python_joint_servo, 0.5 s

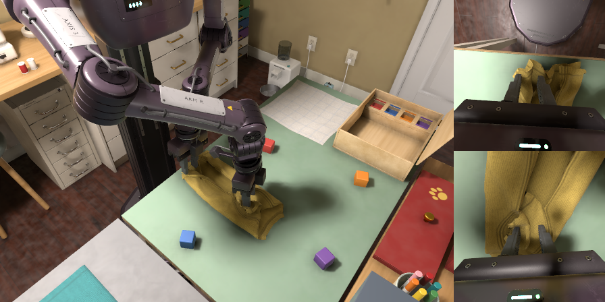R joints 69 3 -109 67 -59 -15 124, 457 31 28, 8 3 -100, -49 87 -1, 32. L joints -10 9 -48 104 -6 -87 63, 264 -32 33, 1 -6 -100, -14 99 -7, 28. Torso joints 855. Base. Camera 832 -352 759, -54 44 -72, 64 77 -1
right.servo_j([1.199, 0.049, -1.905, 1.168, -1.037, -0.270, 2.169])
right.gripper.move(0.032)
left.servo_j([-0.181, 0.161, -0.845, 1.818, -0.101, -1.522, 1.096])
left.gripper.move(0.028)
torso.move(0.855)
base.move(0.000, 0.000, 0.000)

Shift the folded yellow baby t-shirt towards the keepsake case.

right.servo_j([1.229, 0.058, -1.876, 1.247, -1.085, -0.274, 2.180])
left.servo_j([-0.179, 0.193, -0.842, 1.889, -0.125, -1.626, 1.055])
